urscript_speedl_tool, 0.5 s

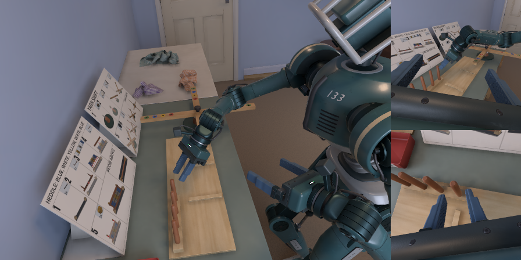R -105 652 692, -55 78 -31, -48 1 88, 33. L 138 478 502, -61 7 79, 78 25 58, 110. Base. Camera 786, -5 57 82, 100 8 0

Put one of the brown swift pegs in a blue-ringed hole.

speedl(in_tool([-0.009, 0.000, 0.096, -0.01, 0.01, -0.01]), a=5) # right
rq_move(177) # right
speedl(in_tool([0.000, 0.000, 0.000, 0.00, 0.00, 0.00]), a=5) # left
rq_move(0) # left
set_base([0.000, 0.000, 0.000])
